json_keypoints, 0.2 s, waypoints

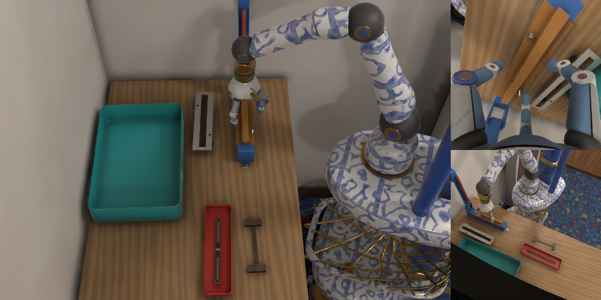R 510 25 92, 1 1 -100, 94 33 1, 82, tips 0 -50 147, 42 24 147, -42 24 147. Camera 159 1132 1448, 21 -56 -80, -94 -33 -2
{"arm": {"points": [508.8, 24.3, 211.5, 461.7, 8.2, 91.1, 557.7, 42.2, 92.0], "thumb": [0.0, -49.6, 147.0], "index": [42.2, 24.3, 147.1], "middle": [-42.0, 24.3, 147.1]}}

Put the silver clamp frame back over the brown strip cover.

{"arm": {"points": [537.6, 35.0, 231.6, 481.2, 15.4, 111.4, 594.8, 54.6, 111.7], "thumb": [0.0, -58.3, 146.9], "index": [50.3, 29.2, 147.0], "middle": [-49.9, 29.2, 147.0]}}
